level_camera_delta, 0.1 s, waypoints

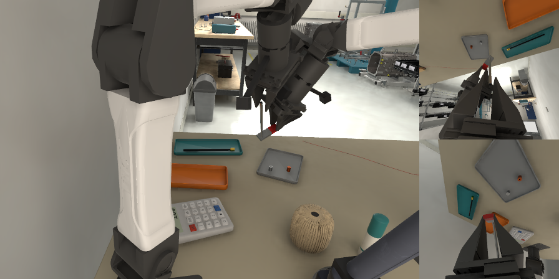R 188 293 649, -44 89 13, 52 37 -77, 19. L 122 205 559, 21 83 51, -79 -16 58, 22. Camera 425, 2 47 88, 100 -3 0

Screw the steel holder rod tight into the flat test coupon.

R500500500500500500490 L502501501488456473500
